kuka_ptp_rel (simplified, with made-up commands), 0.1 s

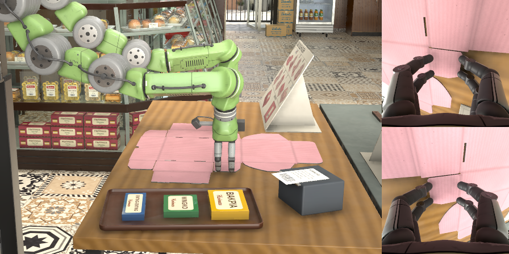R joints 6 32 30 31 161 116 48, 646 -170 27, 2 34 -94, 1 94 34, 48, tips 18 -33 147, 18 32 147, -18 32 147, -18 -35 147. L joints 6 39 13 45 62 -122 -51, 646 174 26, 0 -34 -94, 0 94 -34, 49, tips 18 33 147, 18 -32 147, -18 -32 147, -18 35 146. Torso joints 681. Base. Camera 651 -1790 571, -6 96 -27, 100 6 0

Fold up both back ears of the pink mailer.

R: PTP_REL {A1 0.03, A2 -0.23, A3 0.61, A4 0.14, A5 -0.38, A6 0.73, A7 -0.25}
R: GRIP(47.5)
L: PTP_REL {A1 -0.01, A2 -0.29, A3 0.62, A4 0.22, A5 0.49, A6 -0.78, A7 0.66}
L: GRIP(47.4)
L: SET_ring({ring_x 0.0, ring_y 1.7, ring_z -0.2})
